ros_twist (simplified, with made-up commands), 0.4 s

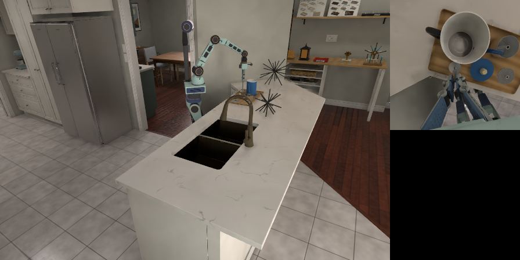R 540 3 1086, 0 1 -100, -9 -100 -1, 7. Base. Camera -213 -2646 1852, 6 89 -45, 99 -9 -5

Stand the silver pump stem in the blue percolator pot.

twist: {linear: {x: -0.001, y: -0.001, z: 0.215}, angular: {x: 0.00, y: 0.00, z: 0.00}}
gripper: {position: 0.000}
cmd_vel: {linear: {x: 0.000, y: 0.000}, angular: {z: 0.000}}
